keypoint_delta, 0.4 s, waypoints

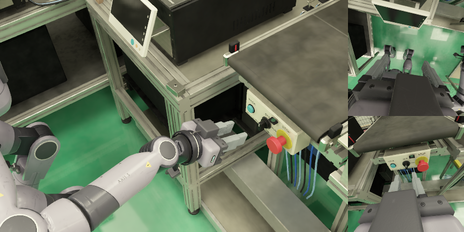R 68 720 566, 74 42 53, 58 1 -81, 32. L -246 454 847, 0 100 0, 53 0 -85, 94. Camera 1506, -7 75 65, 100 9 0

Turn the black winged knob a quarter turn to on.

R487557493524425506520423503 L500500500
